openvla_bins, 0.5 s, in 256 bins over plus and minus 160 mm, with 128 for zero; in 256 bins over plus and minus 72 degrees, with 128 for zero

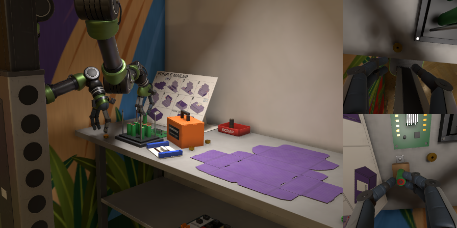R -133 -8 1875, -1 98 22, -71 15 -69, 15, tips 0 -17 145, 12 14 147, -12 17 146. L -317 62 1645, -2 98 21, 70 16 -69, 50, tips 0 34 146, 12 -33 147, -12 -33 147. Base. Camera 1285, 1 -98 -22

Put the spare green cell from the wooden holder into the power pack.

128 126 128 128 128 128 0 128 137 124 128 125 126 128 121 126 128 128 128 128 128 128 100 128 128 128 128 128 128 128 128 128 128 128 128
